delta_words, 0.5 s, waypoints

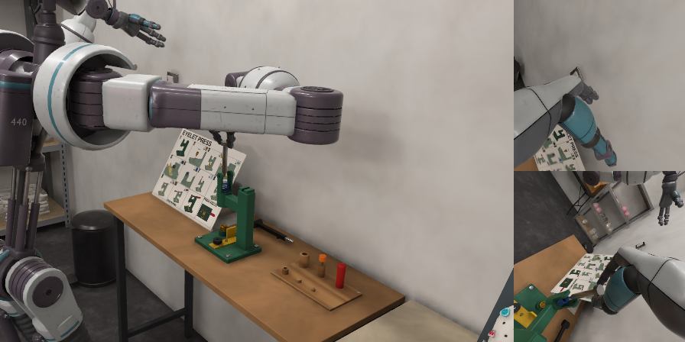R -80 483 1654, 21 93 30, -73 -5 68, 11, tips 21 37 153, 23 80 154, 9 56 78. L -365 193 2081, 96 27 -9, 4 -44 -90, 119, tips 21 14 152, 30 -130 154, 6 -130 154. Base. Camera 837, 2 33 94, 100 -5 0

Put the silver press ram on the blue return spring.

R right 4 down 50 near 2 tipnear 1 ccw 1 close 11t503527491i505474490m500500500 L up 1t500500500m500500500 B500500500
